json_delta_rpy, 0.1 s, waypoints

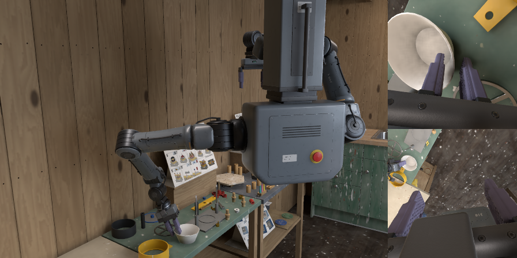R 392 5 693, 0 0 -100, 0 -100 0, 94. L 314 390 38, -10 -36 -93, 26 89 -37, 26. Base. Camera -1065 506 774, 97 -15 -18, -16 -99 -2

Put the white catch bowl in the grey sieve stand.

{"right": {"position": {"x": 0.2, "y": -0.1, "z": -0.1}}, "left": {"position": {"x": 0.2, "y": -0.2, "z": -0.3}, "rotation": {"roll": 0.0, "pitch": -0.1, "yaw": 0.0}, "grip": 0.00}, "base": {"forward": 0.0, "left": 0.5, "turn_left": 0.0}}
